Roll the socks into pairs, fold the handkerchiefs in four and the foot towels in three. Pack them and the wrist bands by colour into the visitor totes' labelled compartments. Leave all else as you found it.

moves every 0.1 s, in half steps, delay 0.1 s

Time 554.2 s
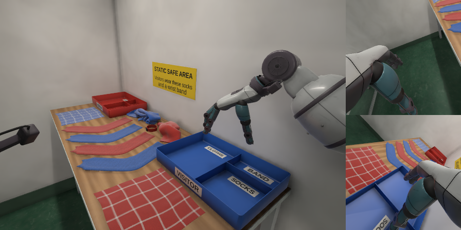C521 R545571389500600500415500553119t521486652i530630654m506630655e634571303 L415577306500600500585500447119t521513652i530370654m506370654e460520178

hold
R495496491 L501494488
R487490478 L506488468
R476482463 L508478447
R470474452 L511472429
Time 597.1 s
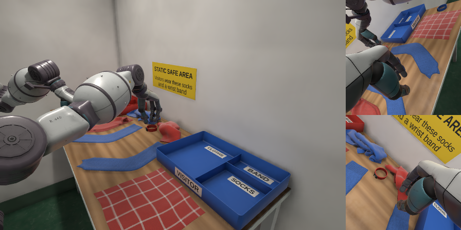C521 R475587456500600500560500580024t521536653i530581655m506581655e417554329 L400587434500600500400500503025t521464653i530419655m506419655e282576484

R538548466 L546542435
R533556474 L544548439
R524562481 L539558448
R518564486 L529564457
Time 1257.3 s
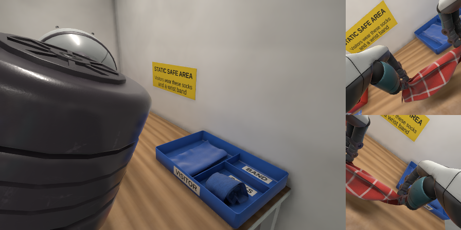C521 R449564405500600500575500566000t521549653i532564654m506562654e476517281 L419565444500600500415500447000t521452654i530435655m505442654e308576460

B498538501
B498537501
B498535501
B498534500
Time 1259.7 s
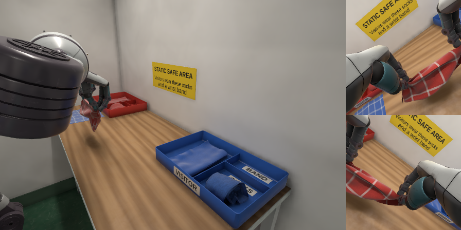C521 R422565438500600500575500566000t522549653i532564654m507562654e450517314 L392565477500600500415500447000t521452654i530435655m505442654e280576492

hold
hold
hold
hold
R505504505 L507504505
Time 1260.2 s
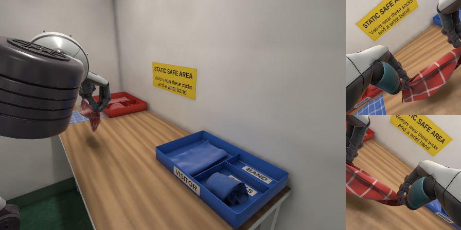C521 R422564438500600500575500566000t522549653i532564654m507562654e450517314 L392565477500600500415500447000t521452654i530435655m505442654e280576492

R513510512500502498500 L515508510500502498500
R518520516 L520518517
R522530519500502500500 L524528521500502500500
R526534519500502500500 L528534521
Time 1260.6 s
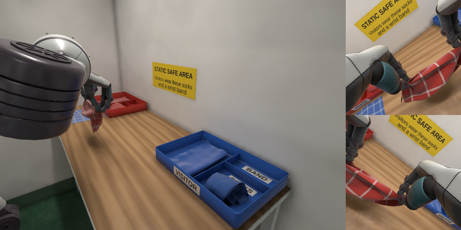C521 R425567440501600500576499565000t522549653i532564654m507562654e450519316 L396567479501600500415501447000t521452654i530435655m505442654e280576492

R530534522502502500500 L530534522500502500500
R532532522 L530534522
R532532522 L532532522
R529532524e501506512 L531532524
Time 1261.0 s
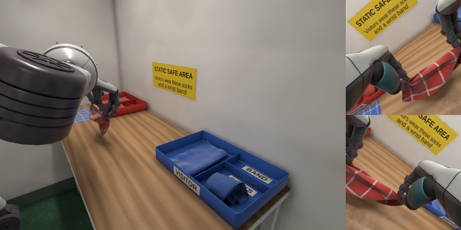C521 R431574445500600500576500565000t522549653i532564654m507562654e449522318 L402574484500600500414500448000t521452654i530435655m505442654e281576492

R531534524e500504514 L531532524
R533532524 L531534524
R532532522 L533532524
R532532522 L531534524
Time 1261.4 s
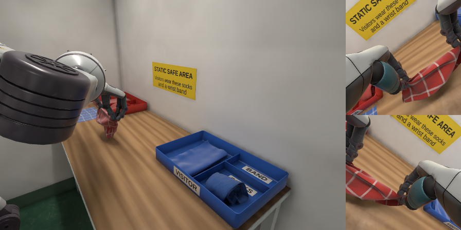C521 R438581450500600500576500565000t522549653i532564654m507562654e449523321 L409581489500600500414500448000t521452654i530435655m505442654e284576491

R532532522 L531532524
R531532524 L531532524
R533532524 L533530524
R533530524 L533530524
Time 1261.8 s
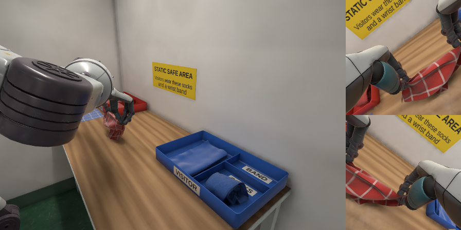C521 R444588455500600500576500565000t522549653i532564654m507562654e449526324 L415588494500600500414500448000t521452654i530435655m505442654e287576491

R533528524e502504520 L533530524
R533530524e501504522 L533532524
R533530524e499508522 L533532524
R533530524e497510522 L533528524
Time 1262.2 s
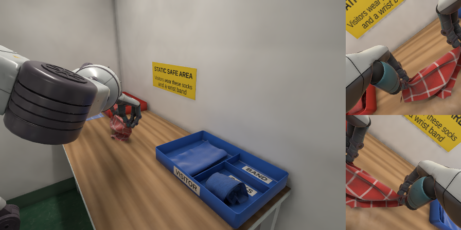C521 R451594460500600500576500565000t522549653i532564654m507562654e449527328 L423594499500600500414500448000t521452654i530435655m505442654e291576490

R533530524 L533530524
R533530524 L533530524
R533528524 L533530526
R533528524 L533528526
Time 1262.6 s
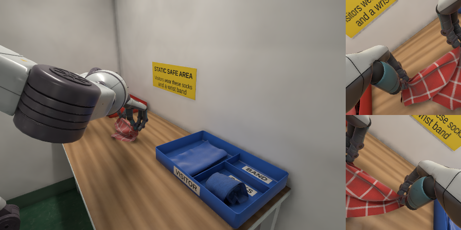C521 R458601465500600500576500565000t522549653i532564654m507562654e448529333 L430601504500600500414500448000t521452654i530435655m505442654e296576490

R533526526 L535528526
R533526526500500498500 L535528524
R535526524e499504528 L535526524e526490505
R532524522e499502526 L531522524
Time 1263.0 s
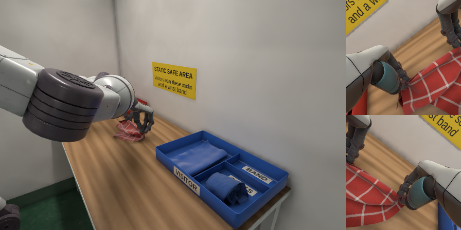C521 R466606470500600500576500565000t522549653i532564654m507562654e448531339 L437607509500600500414500448000t521452654i530435655m505442654e302574490

R528520520e497502522 L528520521
R520518515 L520516515
R515510512 L515510510
R507506505 L507506505
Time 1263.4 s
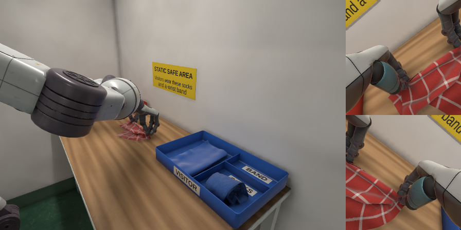C521 R471610474500600500576500565000t522549653i532564654m507562654e447532343 L443610513500600500414500448000t521452654i530435655m505442654e306573491

hold
hold
R500498500
hold
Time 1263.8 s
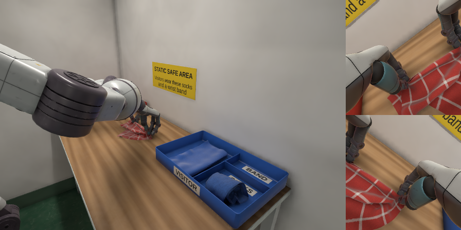C521 R472611475501600500576499565000t522549653i532564654m507562654e447532343 L443611514501600500414501448000t521452654i530435655m505442654e307573490

hold
hold
R498502498 L498502500
hold
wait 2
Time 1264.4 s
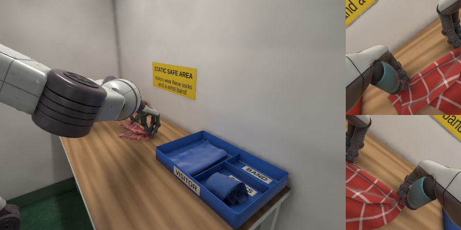C521 R471611474501600500576499565000t522549653i532564654m507562654e447532343 L443611514501600500414501448000t521452654i530435655m505442654e306573490

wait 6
L502500500
L504502502t503475490i499517493m501502497
L504502502t502496497i500494500m500487501
L504502502t500514500i499484500m500477501
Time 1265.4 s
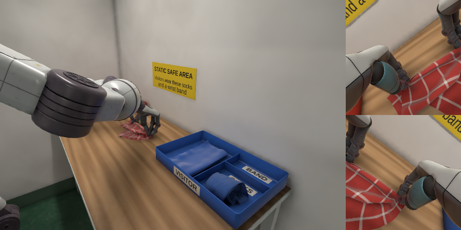C521 R472611474501600500576499565000t522549653i532564654m507562654e447532343 L443611514501600500414501448000t521452653i531435655m506440654e307573490

L504502502t500520500i498481500
L503502504t500520501i499483499m500484500
L503502504t500508500i500493499m500493500
L506502503
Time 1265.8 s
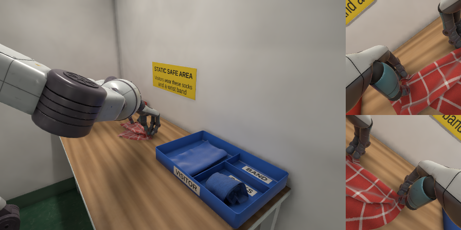C521 R472611474501600500576499565000t522549653i532564654m507562654e447532343 L444612515501600500414501448034t522470653i529415655m505416654e308573490

L506502503
hold
L504500502
L506500503
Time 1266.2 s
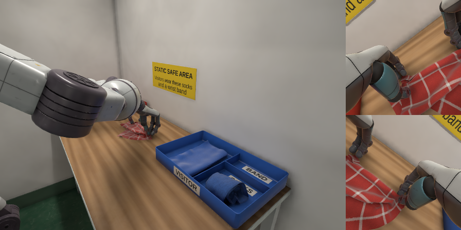C521 R472611474501600500576499565000t522549653i532564654m507562654e447532343 L445612515501600500414500448035t522470653i530414654m505414654e308572490

L505502505
hold
L502502502502500502500
hold
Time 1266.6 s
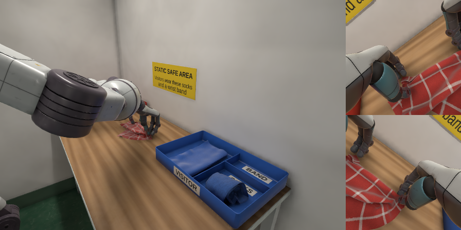C521 R472611474501600500576499565000t522549653i532564654m507562654e447532343 L446613516501600500414501448035t522470653i530414654m505414654e309572490

hold
hold
L500498500
L500486500498502500500
L498472502498504498500
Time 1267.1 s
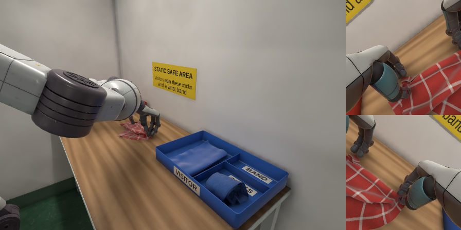C521 R472611474501600500576499565000t522549653i532564654m507562654e447532343 L446612516500600501414500448035t522470653i530414654m505414654e310572491

L489464507498508498500
L478464511500512500500
L470472518500516500500
L464480518498520500500
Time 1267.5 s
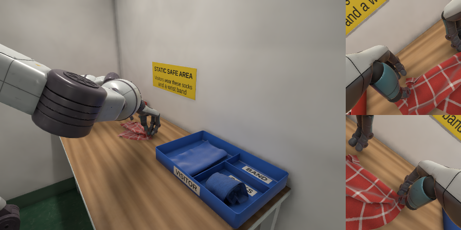C521 R472611474501600500576499565000t522549653i532564654m507562654e447532343 L443605517501600500411501454035t522470653i530414654m505414654e306570496

L468490516498516502500
L478492511498512500500
L491496505
hold
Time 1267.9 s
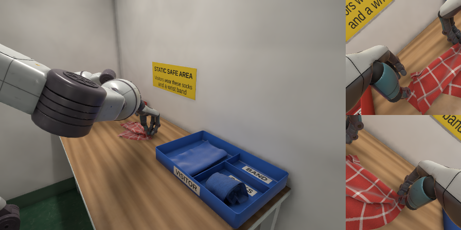C521 R471611474501600500576499565000t522549653i532564654m507562654e447532343 L438603520501600500407501464035t521470653i530414654m505414654e300568500

L500500500
hold
hold
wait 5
L502504502500506500500t500501500i500499500m500498500
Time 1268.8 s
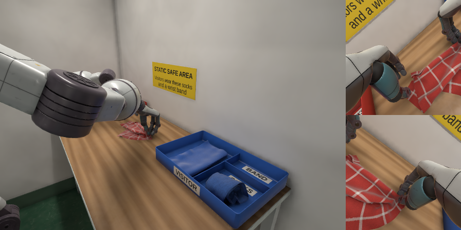C521 R472611474501600500576499565000t522549653i532564654m507562654e447532343 L437603520501600499407501464035t521470653i530414654m505414654e300568500

L504508502502514500500t500505500i500495500m500495500
L508512503500522500500t500507500i500493500m500493500
L510514503500526500500
L511514505500528500500
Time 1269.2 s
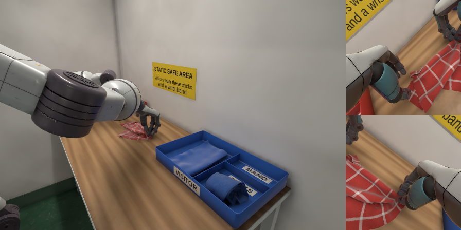C521 R472611474501600500576499565000t522549653i532564654m507562654e447532343 L439604521501600500403500475046t521475653i530408654m505409654e301566502

L509516505500530500500
L507522505500528500500
L507528505500526500500
L506532503498520500500
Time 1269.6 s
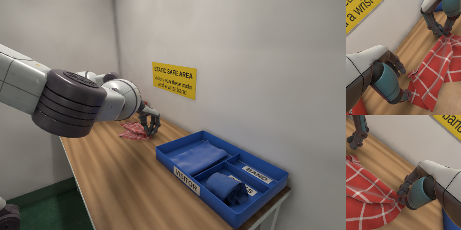C521 R472611474501600500576499565000t522549653i532564654m507562654e447532343 L441608522500600501400500496049t521477653i530407654m505407655e303563505

L504528502498512500500
L502518500
hold
hold
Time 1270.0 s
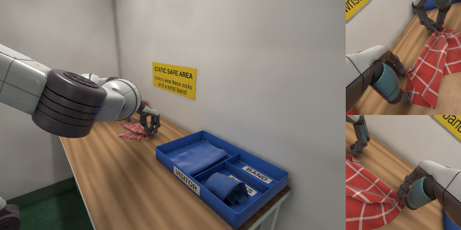C521 R472611474501600500576499565000t522549653i532564654m507562654e447532343 L441614522500600500400500504049t521477653i530407654m505407655e304563505

hold
hold
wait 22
L498502500
L498504498500500498500
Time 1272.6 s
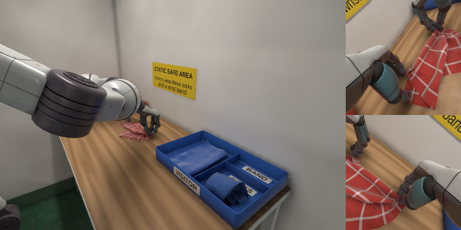C521 R472611474501600500576499565000t522549653i532564654m507562654e447532343 L441613522500600500400500503049t521477653i530407654m505407655e304563505

L498506496
L499508494
hold
hold
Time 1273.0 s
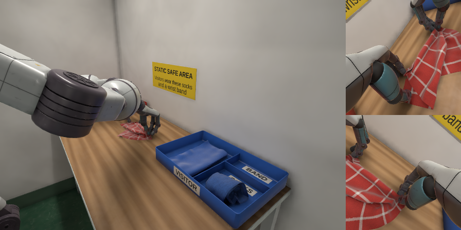C521 R472611474501600500576499565000t522549653i532564654m507562654e447532343 L441615521501600500400501503049t521477653i530407654m505407655e303563504

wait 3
L500504500
L500506500
L500508500
hold
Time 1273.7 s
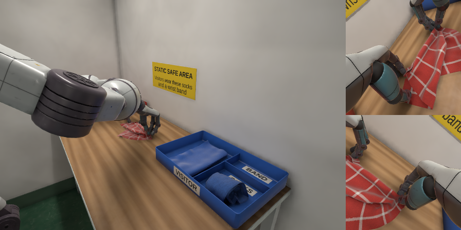C521 R471611474501600500576499565000t522549653i532564654m507562654e447532343 L441615521501600500400501503050t521477653i530407654m505407655e304563504

hold
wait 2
R502498502 Lt500500501
hold
hold
